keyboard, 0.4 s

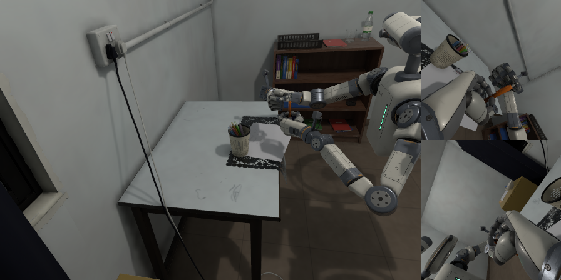R 284 459 997, 70 -20 -69, -70 -1 -71, 0, tips 17 36 106, 20 50 108, 6 45 64, -10 42 57, -22 41 52. L 286 530 1004, 19 -7 98, 98 -7 -20, 0, tips 19 -35 107, 19 -54 108, 6 -45 63, -10 -43 56, -22 -42 51. Camera 1439, -5 53 84, 100 9 0

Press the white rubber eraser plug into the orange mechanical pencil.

R> f2
